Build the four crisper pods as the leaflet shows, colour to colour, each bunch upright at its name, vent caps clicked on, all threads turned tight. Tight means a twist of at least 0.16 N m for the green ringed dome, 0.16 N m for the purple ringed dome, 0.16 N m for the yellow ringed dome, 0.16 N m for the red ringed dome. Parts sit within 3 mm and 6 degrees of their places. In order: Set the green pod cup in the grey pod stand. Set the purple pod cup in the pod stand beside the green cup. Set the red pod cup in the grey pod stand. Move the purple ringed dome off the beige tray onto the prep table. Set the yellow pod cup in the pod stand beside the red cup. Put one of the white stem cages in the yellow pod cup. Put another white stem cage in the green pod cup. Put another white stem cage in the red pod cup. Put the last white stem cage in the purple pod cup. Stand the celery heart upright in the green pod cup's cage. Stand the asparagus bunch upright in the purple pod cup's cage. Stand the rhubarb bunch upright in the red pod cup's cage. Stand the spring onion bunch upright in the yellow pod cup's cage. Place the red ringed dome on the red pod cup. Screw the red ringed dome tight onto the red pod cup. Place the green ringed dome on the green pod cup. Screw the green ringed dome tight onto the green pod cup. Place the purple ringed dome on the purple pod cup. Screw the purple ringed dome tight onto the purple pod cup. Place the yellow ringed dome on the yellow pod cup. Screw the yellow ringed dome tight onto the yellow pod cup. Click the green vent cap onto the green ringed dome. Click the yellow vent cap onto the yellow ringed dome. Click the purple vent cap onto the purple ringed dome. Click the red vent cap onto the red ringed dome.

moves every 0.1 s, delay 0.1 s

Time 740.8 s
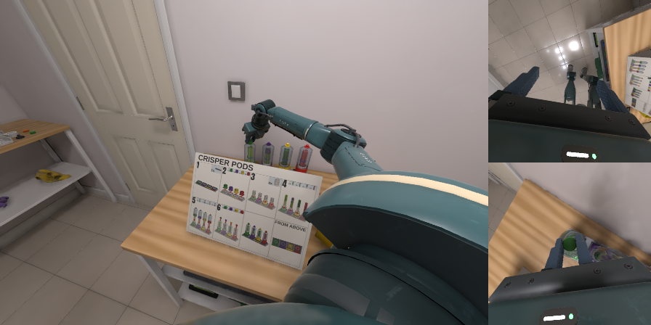C535 R506595428475586545587500549024e564555344 L382550273500600500575500566110e385506200 E459536

L500501504
hold
hold
hold
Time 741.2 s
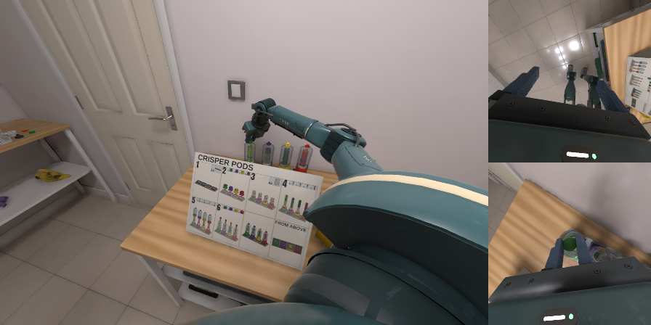C535 R506595428475586544587501549024e564554343 L382550273500600499575501566110e385506200 E459536

hold
R500501501500500500500
hold
hold
hold
R500500500
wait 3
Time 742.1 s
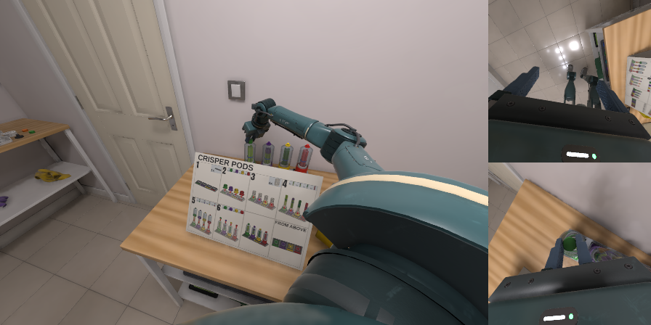C535 R507595428474586544587501549024e564554343 L382550273500600499575501566110e385506199 E459536

R500500500500500500513
hold
hold
hold
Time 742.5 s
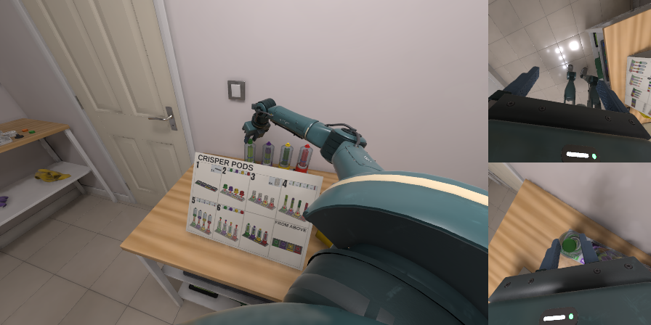C535 R507595428474586544587501549037e564554343 L382550273500600499575501566110e385506199 E459536

R500499500
R500493500
R500485500500500499500
R500479500
R500480499
